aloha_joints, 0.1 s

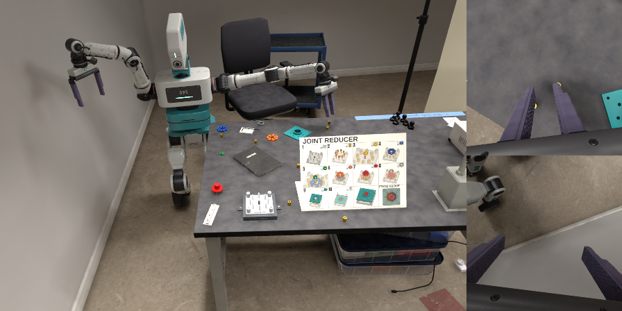R joints 150 -4 115 53 31 113 75, 401 -430 314, 0 0 -100, 84 -54 0, 128. L joints 129 70 -113 24 88 -88 -19, 393 806 87, 29 17 -94, 51 -86 0, 30. Torso joints 209. Base. Camera 1979 169 990, -82 4 -57, 9 99 -6
[2.260, 1.227, -1.978, 0.415, 1.543, -1.541, -0.324, 0.23, 2.622, -0.067, 2.011, 0.924, 0.544, 1.976, 1.312, 1.00, 0.209, 0.000, 0.000, 0.000]

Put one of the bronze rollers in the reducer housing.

[2.277, 1.278, -1.972, 0.455, 1.530, -1.542, -0.376, 0.23, 2.621, -0.067, 2.011, 0.923, 0.544, 1.976, 1.312, 1.00, 0.209, 0.000, 0.000, 0.000]
